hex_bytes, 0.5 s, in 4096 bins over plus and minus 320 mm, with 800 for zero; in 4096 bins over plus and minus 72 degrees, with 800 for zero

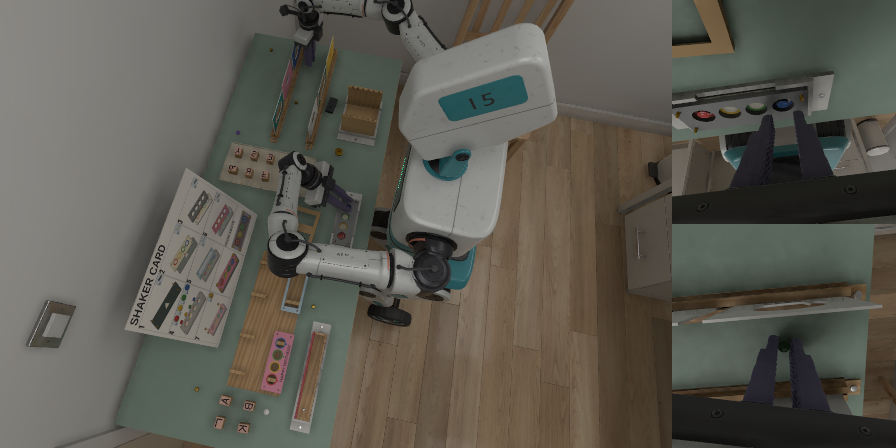R -58 1163 1056, 0 100 0, 43 0 90, 14. L 74 1145 473, 62 77 -12, 19 0 98, 23. Base. Camera 1191, 3 94 33, 100 -3 0

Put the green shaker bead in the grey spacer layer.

7286E15B9800800800E7783160A73495D9059F2810800800800
